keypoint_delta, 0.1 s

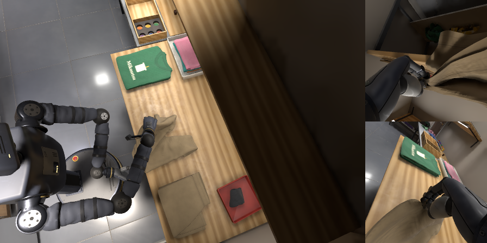R -117 1249 392, 0 98 20, -1 -20 98, 0, tips 15 49 120, 21 58 126, 4 57 126, -13 50 122, -27 52 110. L -175 1318 145, 89 -10 45, -38 -72 58, 0, tips 9 -54 118, 22 -52 125, 3 -61 128, -12 -49 122, -28 -51 109. Base. Camera 2136, 7 95 32, 100 -7 0

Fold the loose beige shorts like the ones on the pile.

R513481487503498507505497506t506528482i498474488m501488494r500500500l500500500 L500500500500500500500500500t511477485i497520490m502518491r500499500l500500500 B500500500
